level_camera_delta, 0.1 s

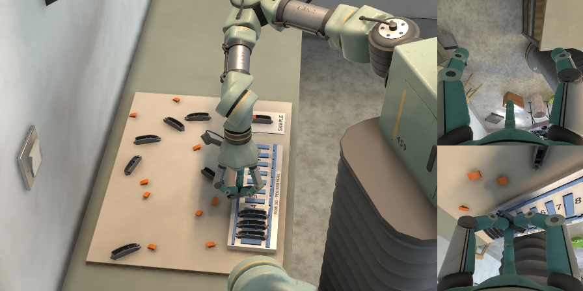R 38 1224 1058, 3 98 -19, 92 4 39, 12, tips 0 -12 131, 15 6 133, -13 5 132. L 49 1007 497, 0 100 0, -31 0 95, 142, tips 0 82 147, 71 -41 147, -71 -41 147. Base. Camera 2113, -1 71 70, 100 1 0

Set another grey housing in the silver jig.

R522506496495544491488t500500500i494499496m506500497 L500500500 B500500500
